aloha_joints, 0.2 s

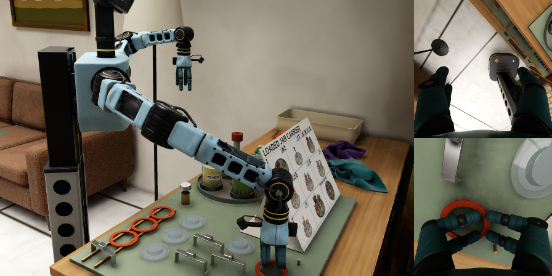R joints 77 65 -106 46 106 -67 -94, 461 -600 20, -1 0 -100, 29 96 0, 6, tips 19 -11 109, 19 12 109, -19 12 109, -19 -12 109. L joints 165 75 -144 121 113 -99 130, 364 323 310, 0 0 -100, 0 -100 0, 112, tips 19 66 131, 19 -66 131, -19 -66 131, -19 66 131. Torso joints 705. Base. Camera 131 -1351 611, 19 93 -31, 98 -19 3
[2.872, 1.306, -2.508, 2.118, 1.978, -1.727, 2.269, 1.00, 0.019, 0.066, 0.131, 0.019, -0.066, 0.131, -0.019, -0.066, 0.131, -0.019, 0.066, 0.131, 1.347, 1.131, -1.843, 0.804, 1.846, -1.170, -1.646, 0.05, 0.019, -0.011, 0.109, 0.019, 0.012, 0.109, -0.019, 0.012, 0.109, -0.019, -0.012, 0.109, 0.705, 0.000, 0.000, 0.000]

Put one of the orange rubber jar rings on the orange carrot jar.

[2.874, 1.309, -2.507, 2.120, 1.977, -1.729, 2.270, 1.00, 0.019, 0.066, 0.131, 0.019, -0.066, 0.131, -0.019, -0.066, 0.131, -0.019, 0.066, 0.131, 1.513, 1.342, -1.827, 1.158, 1.691, -1.282, -1.475, 0.00, 0.019, -0.006, 0.106, 0.019, 0.006, 0.105, -0.019, 0.005, 0.105, -0.019, -0.005, 0.104, 0.705, 0.000, 0.000, 0.000]
